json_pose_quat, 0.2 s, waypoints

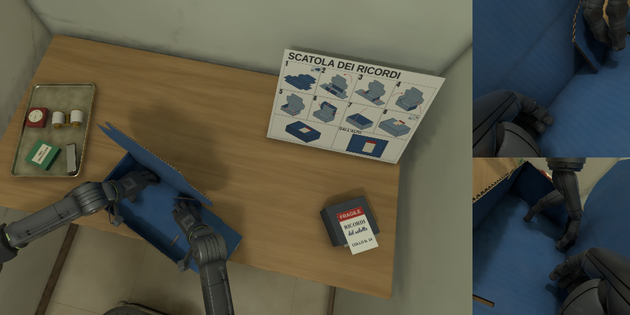R 585 -112 811, 8 13 -99, 56 81 15, 76, tips 12 -5 105, 18 83 105, 4 83 105, -11 83 102, -23 82 89. L 636 45 795, 2 -1 -100, -87 50 -2, 70, tips 12 2 105, 18 -81 105, 4 -81 106, -11 -81 102, -23 -82 89. Base. Camera 499 -304 1769, 32 11 -94, 29 -96 -1
{"right": {"position": [0.585, -0.112, 0.811], "rotation": [0.022, 0.298, 0.952, 0.073], "gripper": 0.076, "thumb": [0.012, -0.005, 0.105], "index": [0.018, 0.083, 0.105], "middle": [0.004, 0.083, 0.105], "ring": [-0.011, 0.083, 0.102], "little": [-0.023, 0.082, 0.089]}, "left": {"position": [0.636, 0.045, 0.795], "rotation": [0.007, -0.502, 0.865, -0.007], "gripper": 0.070, "thumb": [0.012, 0.002, 0.105], "index": [0.018, -0.081, 0.105], "middle": [0.004, -0.081, 0.106], "ring": [-0.011, -0.081, 0.102], "little": [-0.023, -0.082, 0.089]}, "base": [0.000, 0.000, 0.000]}

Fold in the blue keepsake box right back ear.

{"right": {"position": [0.589, -0.110, 0.811], "rotation": [0.023, 0.281, 0.956, 0.076], "middle": [0.004, 0.084, 0.105], "ring": [-0.011, 0.084, 0.102], "little": [-0.023, 0.084, 0.088]}, "left": {"position": [0.635, 0.045, 0.787], "rotation": [0.006, -0.503, 0.864, -0.008], "gripper": 0.071, "thumb": [0.016, 0.001, 0.105], "middle": [0.003, -0.083, 0.106], "ring": [-0.011, -0.082, 0.102], "little": [-0.024, -0.082, 0.089]}}
